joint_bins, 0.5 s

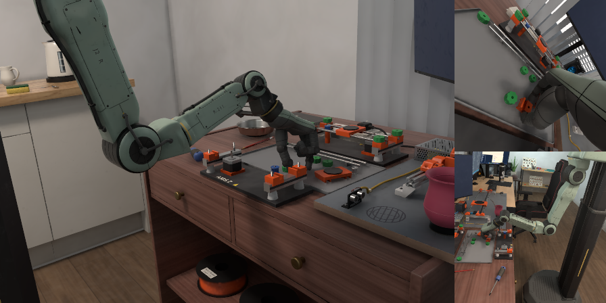R joints -6 8 101 -19 -75 5, 627 -7 30, -2 -26 -97, 100 -9 0, 18, tips 20 30 149, 20 83 150, 8 52 90, -13 49 80. Torso joints 605. Base. Camera -92 -809 412, 50 81 -30, 84 -54 -6

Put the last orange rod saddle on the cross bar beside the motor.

128 128 127 128 129 128 29 128 133 128 129 123 128 128 128 128 128 127 128 128 128 128 128
